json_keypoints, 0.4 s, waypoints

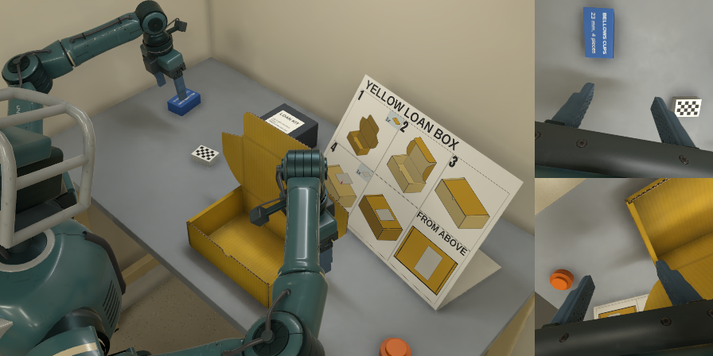R 484 -110 161, 12 2 -99, -8 100 1, 81. L 448 540 125, 14 6 -99, 31 -95 -1, 75. Base. Camera 89 -740 1006, 33 66 -67, 90 -44 0
{"right": {"points": [470.2, -112.3, 279.8, 488.4, -159.9, 160.0, 480.5, -59.2, 161.4]}, "left": {"points": [430.6, 533.1, 243.5, 462.7, 494.6, 124.6, 433.3, 584.9, 125.4]}, "base": [0.0, 0.0, 0.000]}

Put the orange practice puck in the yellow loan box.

{"right": {"points": [502.4, -203.6, 257.5, 531.7, -249.4, 139.2, 518.5, -149.3, 140.2]}, "left": {"points": [466.6, 599.7, 224.9, 514.3, 571.6, 108.3, 470.5, 655.9, 108.8]}, "base": [-0.4, -0.3, 0.000]}
